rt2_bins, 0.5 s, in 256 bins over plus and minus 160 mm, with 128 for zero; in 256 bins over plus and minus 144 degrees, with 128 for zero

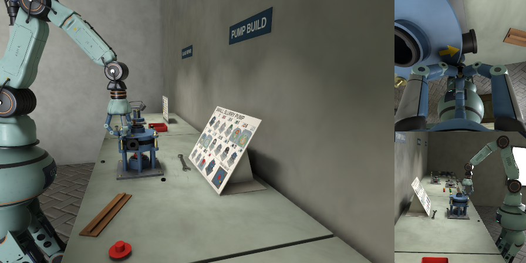R 384 -99 1025, 1 1 -100, -68 -74 -1, 12, tips 0 -13 132, 11 7 132, -13 7 132. Base. Camera 412 -1109 1258, 27 94 -22, 96 -27 1

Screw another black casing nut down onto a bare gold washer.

0 129 127 128 128 128 130 255 128 118 137 140 135 144 116 135 144 128 128 128
